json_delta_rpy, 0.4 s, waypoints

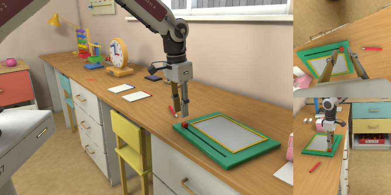R 561 324 89, 8 4 -100, -53 85 -1, 38. Camera 544 -403 427, -13 92 -37, 99 12 -5

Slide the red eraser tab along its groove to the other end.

{"arm": {"position": {"x": 15.2, "y": 2.3, "z": -48.2}, "rotation": {"roll": -0.3, "pitch": -0.9, "yaw": 1.4}}}
